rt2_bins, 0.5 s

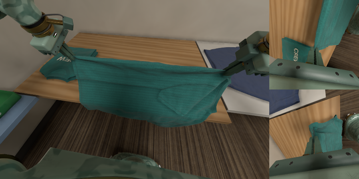R 491 -293 209, 30 0 -95, -95 0 -30, 5. L 490 329 211, 30 0 -95, -95 0 -30, 3. Base. Head 9 54. Camera 188 11 447, 58 9 -81, 15 -99 0

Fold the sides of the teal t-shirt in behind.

0 128 128 128 128 128 128 247 128 128 128 128 128 128 250 161 129 128 128 128
